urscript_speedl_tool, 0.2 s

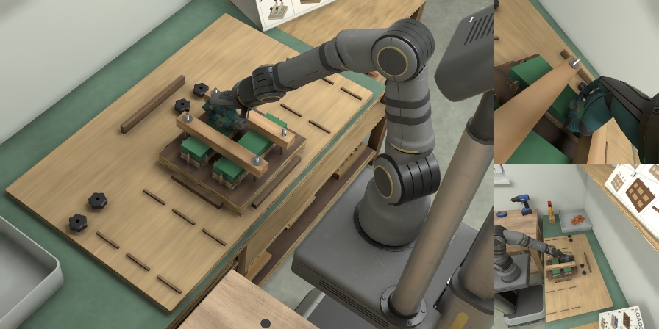R 15 1233 1115, 0 100 1, -80 0 60, 10, tips 14 24 90, 15 55 90, 5 37 54. Base. Camera 1326, 5 78 63, 100 -6 0

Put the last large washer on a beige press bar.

speedl(in_tool([0.001, 0.000, -0.031, 0.00, 0.00, 0.00]), a=5)
rq_move(255)
set_thumb([0.000, 0.000, 0.000])
set_index([0.000, 0.000, 0.000])
set_middle([0.000, 0.000, 0.000])
set_base([0.000, 0.000, 0.00])
